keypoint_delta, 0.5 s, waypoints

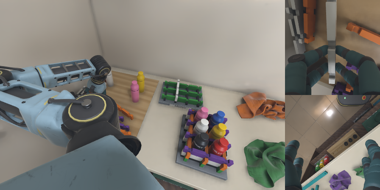R 423 291 -180, 0 100 0, -47 0 88, 112, tips 19 -66 131, 19 66 131, -19 66 131, -19 -66 131. L -254 490 481, -37 92 13, 87 39 -30, 5, tips 18 10 130, 19 -11 130, -19 -11 130, -19 10 130. Base. Head 62 45. Camera 1454, 0 71 71, 100 0 0

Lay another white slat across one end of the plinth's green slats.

R500500500500500499500500499 L571405501528506489535516486t500472482i500541467m500541466r500461467 B500500500
